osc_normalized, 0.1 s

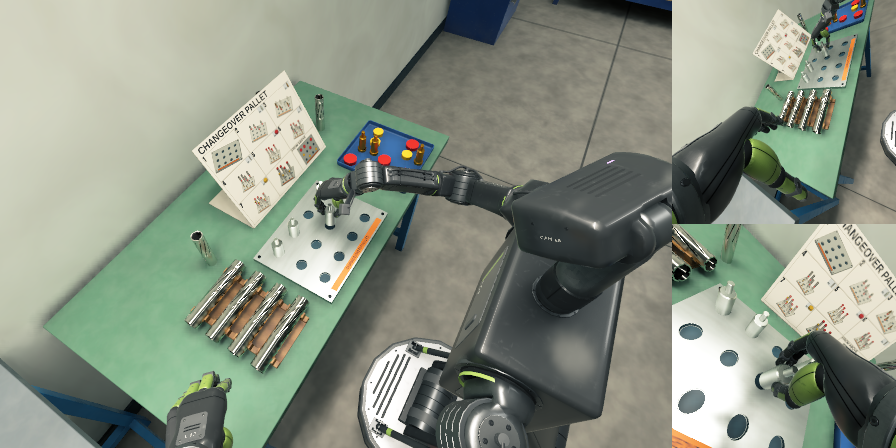R 533 -186 91, 0 0 -100, 100 7 0, 24, tips 15 27 124, 24 65 126, 6 67 125, -10 43 56, -22 42 51. L 371 386 337, 0 -1 -100, -71 71 -1, 96, tips 15 12 123, 21 -106 124, 4 -106 125, -13 -107 122, -28 -104 102. Base. Camera 194 352 977, 28 -48 -83, -86 -50 0

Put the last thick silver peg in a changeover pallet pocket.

[0.000, 0.000, -0.002, -0.004, 0.005, 0.002, 0.81, 0.000, 0.000, 0.000, 0.000, 0.000, 0.000, 0.000, 0.000, 0.000, 0.000, 0.000, 0.000, 0.000, 0.000, 0.000, 0.000, 0.000, 0.000, 0.000, 0.000, 0.000, -1.00, 0.000, 0.000, 0.000, 0.000, 0.000, 0.000, 0.000, 0.000, 0.000, 0.000, 0.000, 0.000, 0.000, 0.000, 0.000, 0.000, 0.000, 0.000]
